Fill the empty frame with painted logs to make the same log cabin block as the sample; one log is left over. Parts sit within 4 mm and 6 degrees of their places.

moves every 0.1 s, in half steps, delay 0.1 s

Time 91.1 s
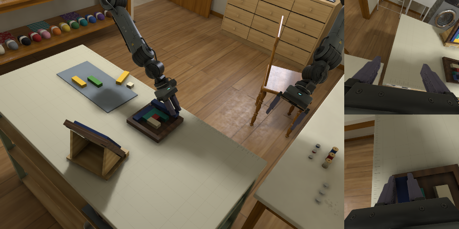C542 R523715488552576460439500421029e443621564 L613668437445564446423487562094e683577525

R497510498500500500500
R495508496
R495508496
R497510498
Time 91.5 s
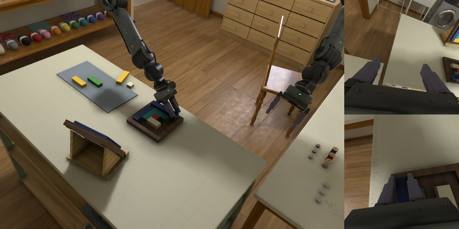C542 R522717488552575460439500421029e444621563 L613668437445564446423487562094e683577525

R499508502
R499506502502500501500
R499508502502500504500
R500512500504500505500
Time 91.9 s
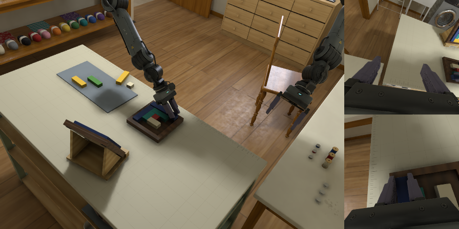C542 R521719488551576460439500421029e445622562 L613668437445564446423487562094e683577525

R502510501504500505500
R503506502504500505500
R503504502e500496490
R503504502e495494486
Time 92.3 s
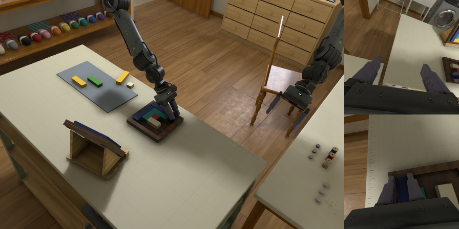C542 R522720488548579462438499421029e446622561 L613668437445564446423487562094e683577525

hold
R502502504
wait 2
R502502504501500498510
R502502504501500498507
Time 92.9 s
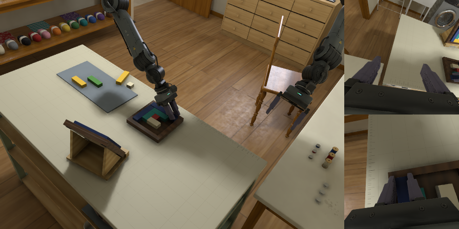C542 R522720488548579461438499421029e446622560 L613668437445564446423487562094e683577525

hold
hold
hold
hold
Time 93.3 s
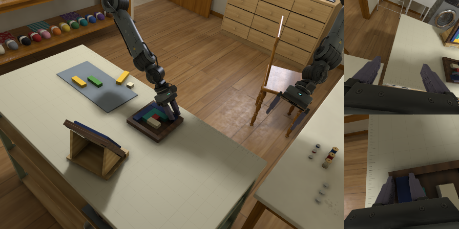C542 R522721488549579462438500421036e446622560 L613668437445564446423487562094e683577525

R498492499
R498478496
R490460503499504502500
R479440514499510502500
